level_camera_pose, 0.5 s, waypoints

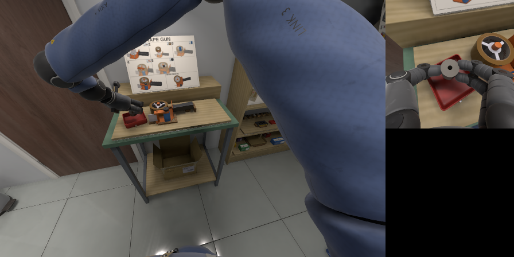R -320 373 582, 4 73 68, 100 0 -6, 26, tips 0 -26 158, 15 23 159, -15 23 160. Base. Camera 452, 0 66 75, 100 0 0
R420593395504573568600500494026t500500500i500500500m500500500 B500500500

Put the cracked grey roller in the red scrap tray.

R420600396504573568600500494012t500506497i500495498m500493496
